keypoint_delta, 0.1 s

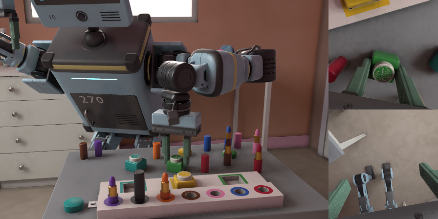R -463 44 904, 0 100 0, -98 0 22, 110. L 28 319 743, 0 100 0, -94 0 35, 39. Base. Camera 346, 0 25 97, 100 1 0

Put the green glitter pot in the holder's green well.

R500500500 L500500500509500496490500503 B500500500
